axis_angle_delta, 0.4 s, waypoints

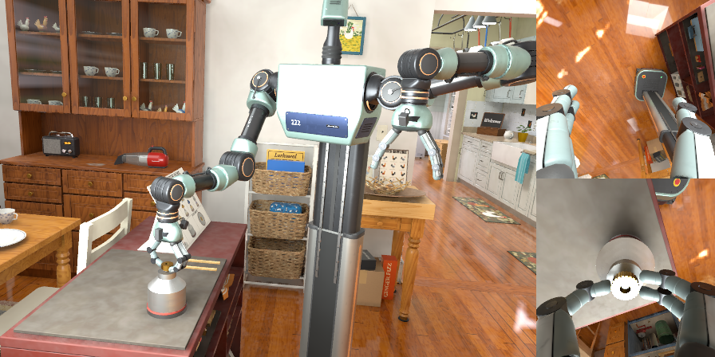R 568 -205 139, 0 0 -100, -14 99 0, 33, tips 0 -26 130, 12 25 131, -12 24 131. L 359 374 500, 0 0 -100, 0 -100 0, 126, tips 0 75 145, 12 -74 147, -12 -74 147. Base. Camera 1339 659 667, -81 -55 -21, -57 82 5

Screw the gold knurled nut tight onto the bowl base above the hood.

right position: 0.0 0.0 -0.1; rotation: 0.00 0.00 1.00 48.4; gripper: 3.4; thumb: 0.0 -0.1 0.0; index: 0.0 0.0 0.0; middle: 0.0 0.0 0.0
left position: 0.0 0.0 0.0
base: 0.0 0.0 0.0
